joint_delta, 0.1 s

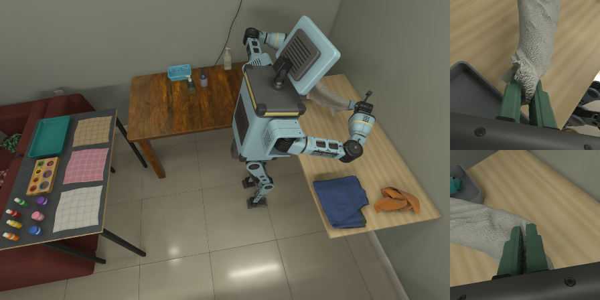R joints 88 20 -78 79 -98 43 -7, 600 51 1080, 38 70 -61, 89 -46 2, 5. L joints 39 99 -39 113 -47 48 -60, 396 395 1082, 38 -61 -70, -85 -53 0, 11. Torso joints 505. Base. Camera -349 -890 2207, 5 55 -83, 99 -15 -4

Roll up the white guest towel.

R486516497520494491498499 L494503482515503477485495
